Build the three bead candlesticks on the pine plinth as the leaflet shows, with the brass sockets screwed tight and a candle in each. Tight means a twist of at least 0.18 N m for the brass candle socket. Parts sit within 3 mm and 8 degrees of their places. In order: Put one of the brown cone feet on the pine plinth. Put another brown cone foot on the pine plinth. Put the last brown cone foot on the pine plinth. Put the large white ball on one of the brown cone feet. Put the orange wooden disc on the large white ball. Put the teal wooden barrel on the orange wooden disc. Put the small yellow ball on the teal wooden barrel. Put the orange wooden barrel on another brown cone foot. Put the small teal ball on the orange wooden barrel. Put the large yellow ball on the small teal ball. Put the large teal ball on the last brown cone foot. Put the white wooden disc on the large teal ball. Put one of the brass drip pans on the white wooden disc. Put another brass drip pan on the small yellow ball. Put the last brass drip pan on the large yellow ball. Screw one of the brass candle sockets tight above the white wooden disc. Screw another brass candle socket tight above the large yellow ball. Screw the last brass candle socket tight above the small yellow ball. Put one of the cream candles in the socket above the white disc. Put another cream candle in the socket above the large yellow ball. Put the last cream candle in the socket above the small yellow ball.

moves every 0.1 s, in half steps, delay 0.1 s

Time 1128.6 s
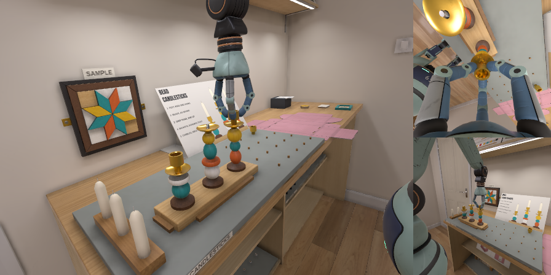C518 R515526381500600500531500595023t500480645i518508645m485511645e563408335

hold
R500500500500504500500i477496489m515483489
hold
Ri477498489m515482489
R500500500500508500500
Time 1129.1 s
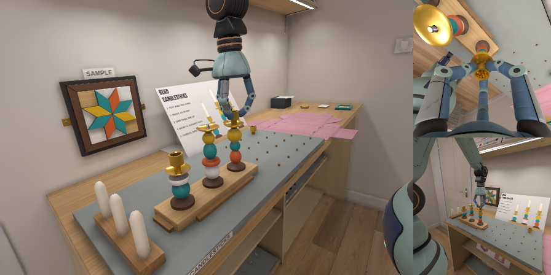C518 R515526382500600500547500588023t500480645i518506644m485512645e563408336

R500500500502550500500
R500500500502588500500i476499489m515481489
R500500500500566500500
Rm514480489
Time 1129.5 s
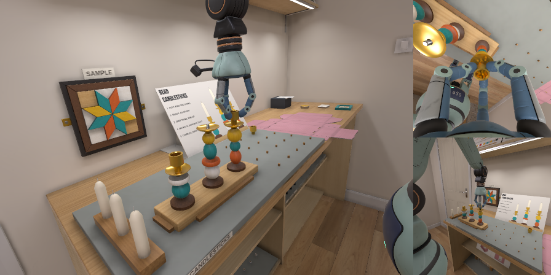C518 R515526382500600500574500568022t500480645i517507644m485512645e563408335

R500500500500506500500
hold
Ri477499489m513479488
R500500500500506500500t500516492i474497486m516477485
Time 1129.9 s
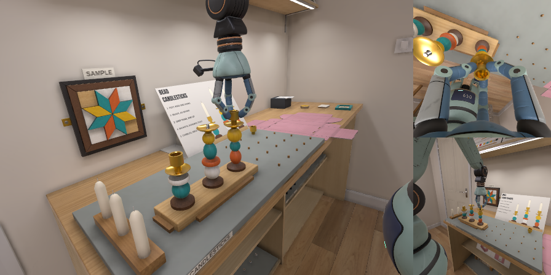C518 R515526382500600500581500559022t500480645i517507644m485512645e563408335

R500500500500528500500t500518491i472496485m518476484
R500500498500552500500i471496484m519476483
R500500498500564500500
R500500500500562500500m519476483
